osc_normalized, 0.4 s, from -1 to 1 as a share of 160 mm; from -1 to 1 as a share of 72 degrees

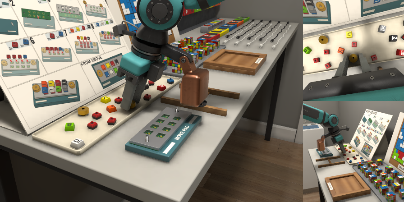R 553 492 23, 29 14 -95, 44 -90 0, 33. Camera 20 819 293, 74 -54 -40, -59 -81 -1

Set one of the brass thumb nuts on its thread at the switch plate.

[0.018, 0.014, 0.005, -0.083, 0.166, -0.001, 0.41]
